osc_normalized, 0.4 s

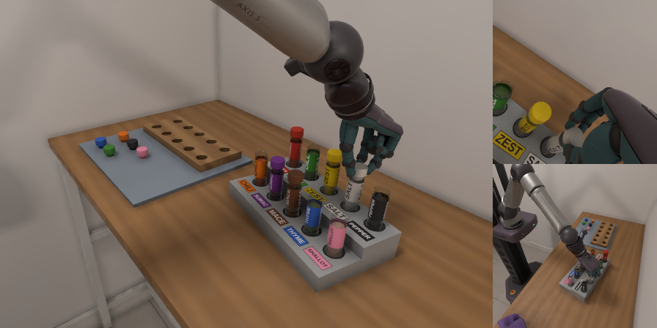R 679 -152 139, 1 0 -100, 99 -10 1, 17, tips 12 29 123, 23 59 125, 2 63 124, -10 43 56, -22 42 51. Base. Camera 184 -438 435, 57 67 -48, 77 -64 2

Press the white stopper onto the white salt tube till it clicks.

[0.008, 0.000, 0.090, 0.000, 0.000, 0.000, 0.61, -0.043, -0.239, 0.099, 0.021, 0.134, 0.051, -0.017, 0.126, 0.055, 0.000, 0.000, 0.000, 0.000, 0.000, 0.000, 0.000, 0.000, 0.000]
